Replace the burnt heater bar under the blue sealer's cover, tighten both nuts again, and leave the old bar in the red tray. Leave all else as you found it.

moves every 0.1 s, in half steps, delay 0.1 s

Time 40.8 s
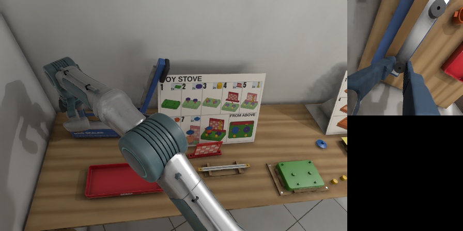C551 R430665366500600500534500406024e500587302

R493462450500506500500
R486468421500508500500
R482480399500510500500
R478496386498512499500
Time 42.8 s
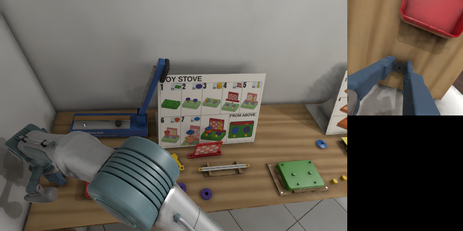C551 R419685319500600500517500402033e494576279

hold
hold
hold
hold
R502496500
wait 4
R502494498
R502488498
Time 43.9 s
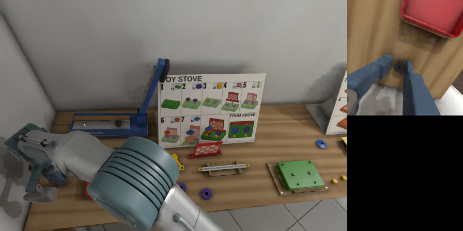C551 R419684319500600500518500402031e494576279

R503480496
R505468497
R505458497
R504446499502500502500
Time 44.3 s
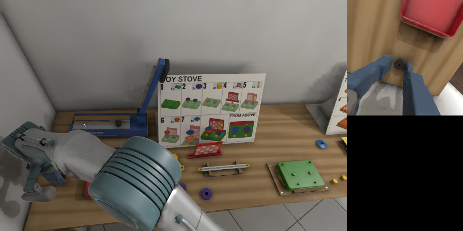C551 R420680318500600500518500402031e496573278

R504436501503502505503
R509428508506508509500
R513426519511514518500
R523432534516526529500
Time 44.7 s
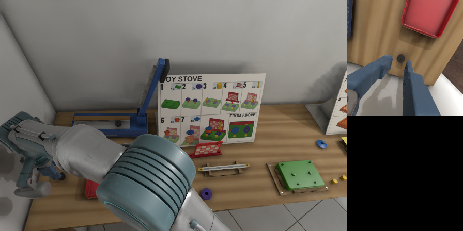C551 R420667319495600504514504401034e503565275

R532442546518540537500
R543454561513554541500
R552464572504564540500
R563476582494572535500
